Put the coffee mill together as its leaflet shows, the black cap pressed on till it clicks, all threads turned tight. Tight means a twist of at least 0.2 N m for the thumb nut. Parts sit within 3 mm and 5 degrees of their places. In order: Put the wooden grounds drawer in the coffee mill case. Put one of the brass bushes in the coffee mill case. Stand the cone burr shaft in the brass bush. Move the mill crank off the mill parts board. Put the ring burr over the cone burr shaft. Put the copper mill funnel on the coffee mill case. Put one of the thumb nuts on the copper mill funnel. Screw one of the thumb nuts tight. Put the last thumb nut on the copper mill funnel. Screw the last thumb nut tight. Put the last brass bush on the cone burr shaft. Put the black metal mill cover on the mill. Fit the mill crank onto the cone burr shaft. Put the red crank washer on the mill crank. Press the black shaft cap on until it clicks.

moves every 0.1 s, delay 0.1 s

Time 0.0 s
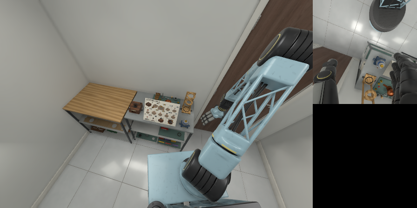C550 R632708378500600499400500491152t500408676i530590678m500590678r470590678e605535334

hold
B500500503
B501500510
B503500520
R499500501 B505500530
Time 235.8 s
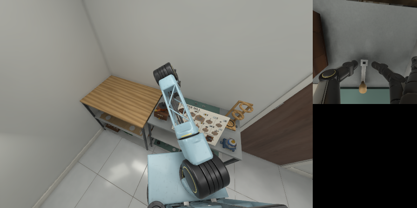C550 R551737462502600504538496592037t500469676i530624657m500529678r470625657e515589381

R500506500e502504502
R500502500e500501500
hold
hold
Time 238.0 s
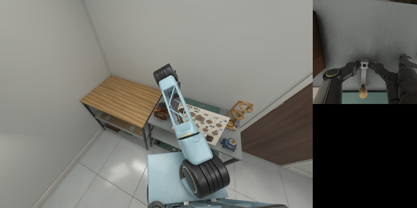C550 R551738462502600504538496592016t500478675i530604673m500517677r470604673e515591381

R500465500r500496502
R500453500500499500500
R500447499500499500500e495466485
R498444497499498500500t500517493m500474488r500497501e492465482
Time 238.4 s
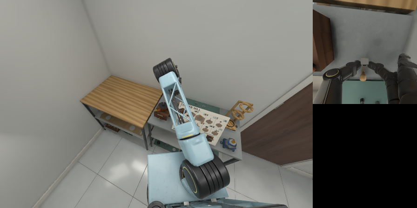C550 R550723462502600505537495593015t500478675i530603674m500517677r470599675e515581378

R494445492499498500500e491465480
R488448485499498500500
R481454477499498500500m500475489r500498501
R475463468499498499500
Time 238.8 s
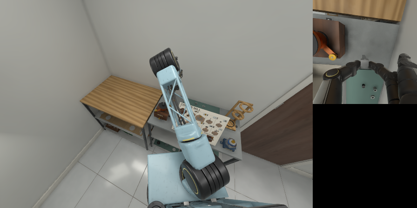C550 R547700457501600505534495594015t500478675i530603674m500517677r470596676e511565369

R470473462499498499500
R466483458499498500500
R465489457498498500500e478476467
R466492457
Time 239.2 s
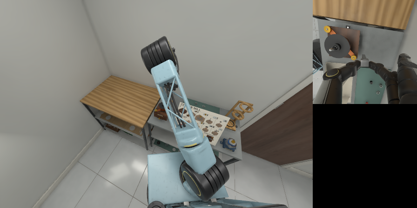C550 R534689441501600505532495595016t500478675i530603674m500517677r470595677e505549354

R467493460499499499500t500516494m500475489
R474495467499499500500
R481497475
R489501486498499500500m500476489
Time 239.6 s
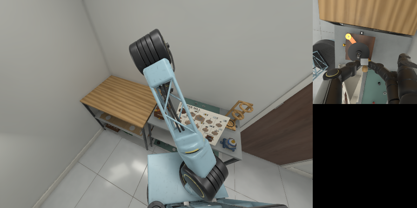C550 R522687425502600505530495595016t500478675i530603674m500517677r470594677e498540341

R495503495
R498503499t500516494m500477490
hold
hold
